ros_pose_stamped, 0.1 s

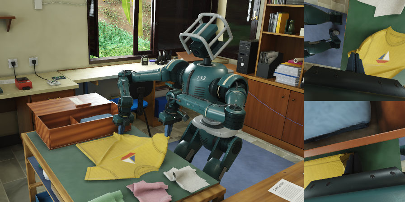R 440 -222 34, 1 -27 -96, -100 0 -1, 2. L 361 98 133, 0 -17 -99, 100 0 0, 2. Base. Camera 1235 1148 764, -56 -76 -32, -81 58 3
right_pose: {position: {x: 0.4401, y: -0.2223, z: 0.0339}, orientation: {x: 0.699, y: -0.702, z: 0.100, w: 0.095}}
right_gripper: {position: 0.0023}
left_pose: {position: {x: 0.3610, y: 0.0981, z: 0.1326}, orientation: {x: 0.705, y: 0.704, z: -0.060, w: 0.060}}
left_gripper: {position: 0.0020}
base: {forward: 0.0000, left: 0.0000, turn_left: 0.000}

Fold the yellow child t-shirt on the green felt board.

right_pose: {position: {x: 0.4401, y: -0.2223, z: 0.0329}, orientation: {x: 0.696, y: -0.705, z: 0.100, w: 0.096}}
right_gripper: {position: 0.0353}
left_pose: {position: {x: 0.3610, y: 0.0984, z: 0.1328}, orientation: {x: 0.705, y: 0.704, z: -0.060, w: 0.060}}
left_gripper: {position: 0.0023}
base: {forward: 0.0002, left: 0.0000, turn_left: 0.000}
